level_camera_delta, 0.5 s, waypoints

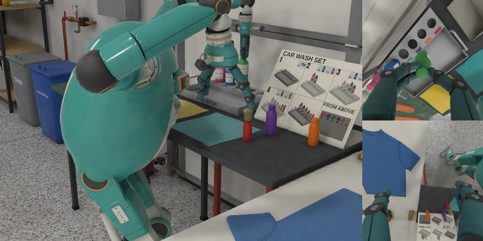R 108 353 1136, 14 98 16, -75 0 66, 126, tips 0 -75 146, 12 74 147, -12 74 147. L 273 456 2099, 0 100 2, -17 2 -99, 15, tips 0 17 144, 12 -13 146, -12 -16 146. Base. Camera 1468, 0 34 94, 100 1 0

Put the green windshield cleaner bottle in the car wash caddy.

R500500500 L504525589501551500486t500476488i500519491m500520491 B500500500
